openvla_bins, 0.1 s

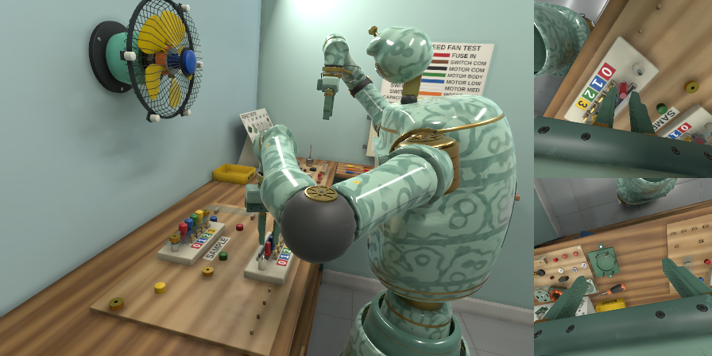R 207 -216 1090, -6 95 29, -26 27 -93, 110. L 4 135 719, -7 95 30, -98 -1 -18, 20. Base. Camera 426, 6 -95 -30

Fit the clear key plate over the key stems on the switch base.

128 128 128 128 128 128 255 126 119 133 129 120 126 46 128 128 128
